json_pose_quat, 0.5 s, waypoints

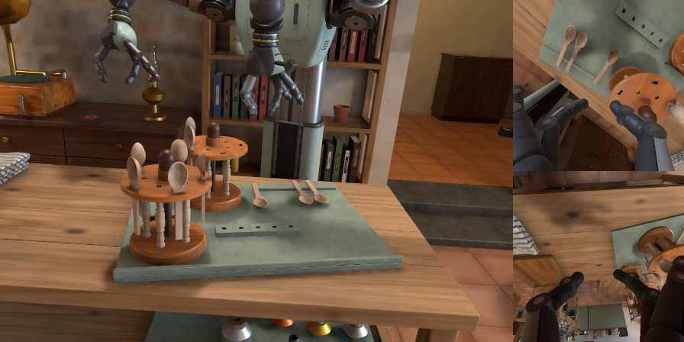R 520 -298 282, 38 20 -90, -41 91 3, 44, tips 0 -32 144, 23 103 129, 0 30 147, -23 103 129. L 478 111 247, -8 -1 -100, 87 -48 -6, 32, tips 0 26 145, 23 -102 129, 0 -23 146, -23 -103 129. Base. Camera 1376 485 451, -86 -37 -35, -41 91 6
{"right": {"position": [0.520, -0.298, 0.282], "rotation": [0.214, -0.204, 0.954, 0.059], "gripper": 0.044, "thumb": [0.000, -0.032, 0.144], "index": [0.023, 0.103, 0.129], "middle": [0.000, 0.030, 0.147], "ring": [-0.023, 0.103, 0.129]}, "left": {"position": [0.478, 0.111, 0.247], "rotation": [0.014, -0.861, -0.508, 0.036], "gripper": 0.032, "thumb": [0.000, 0.026, 0.145], "index": [0.023, -0.102, 0.129], "middle": [0.000, -0.023, 0.146], "ring": [-0.023, -0.103, 0.129]}, "base": [0.000, 0.000, 0.000]}

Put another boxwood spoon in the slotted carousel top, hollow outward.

{"right": {"position": [0.521, -0.297, 0.281], "rotation": [0.213, -0.204, 0.954, 0.059]}, "left": {"position": [0.448, 0.196, 0.121], "rotation": [-0.008, -0.939, -0.337, 0.071], "gripper": 0.030, "thumb": [0.000, 0.025, 0.145], "middle": [0.000, -0.023, 0.147]}}
